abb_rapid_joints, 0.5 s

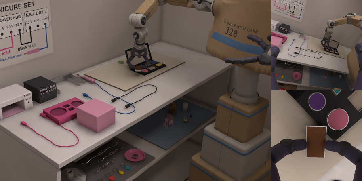R joints 12 90 -46 102 -68 -16 -39, 163 -600 50, -15 -20 -97, -78 63 0, 26, tips 0 -23 130, 0 20 130. L joints 77 74 -80 123 -8 38 -167, 341 137 422, 6 -100 -7, -92 -8 38, 126, tips 0 75 146, 0 -74 147. Torso joints 561. Base. Camera 1426 796 845, -60 -67 -45, -75 66 3
T_ROB_R: MoveAbsJ [12.3,90.0,-45.5,101.8,-67.7,-16.1,-38.9], vmax, fine, tool0;
T_ROB_R: g_MoveTo 25.8;
T_ROB_R: Set_thumb [0.0,-22.7,129.8];
T_ROB_R: Set_index [0.0,19.6,130.3];
T_ROB_L: MoveAbsJ [77.3,74.5,-80.5,122.8,-7.9,38.1,-166.6], vmax, fine, tool0;
T_ROB_L: g_MoveTo 126.1;
T_ROB_L: Set_thumb [0.0,74.6,146.0];
T_ROB_L: Set_index [0.0,-74.1,146.5];
Set_torso [561.2];
Set_base [0.0,0.0,0.0];

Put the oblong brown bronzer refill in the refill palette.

T_ROB_R: MoveAbsJ [5.4,102.0,-61.4,103.6,-46.4,-2.6,-11.6], vmax, fine, tool0;
T_ROB_R: g_MoveTo 11.0;
T_ROB_R: Set_thumb [0.0,-19.7,128.8];
T_ROB_R: Set_index [0.0,15.2,128.9];
T_ROB_L: MoveAbsJ [77.3,74.4,-80.5,122.7,-8.0,38.1,-166.6], vmax, fine, tool0;
